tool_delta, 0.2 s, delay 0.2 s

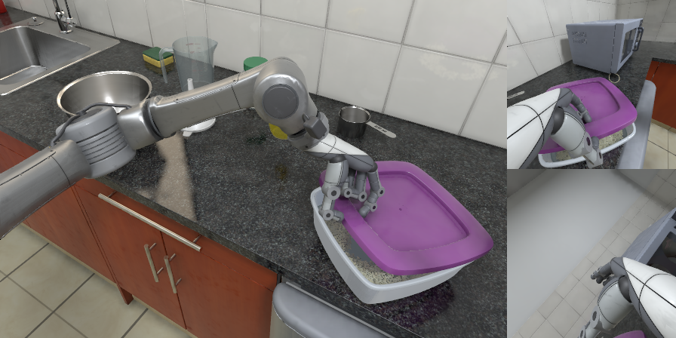R 283 206 191, -26 -4 96, 95 -19 25, 104, tips 9 -10 133, 25 112 135, 7 113 135, -11 113 131. L 158 447 386, 6 87 -49, -93 -13 -34, 17, tips 16 -29 122, 17 -75 123, 7 -48 68, -11 -47 60. Camera 1468, 0 66 75, 100 0 0

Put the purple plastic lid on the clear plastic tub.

R500500500500500500500 L495502509500500500485t500494499i501507498m500500500r500501500
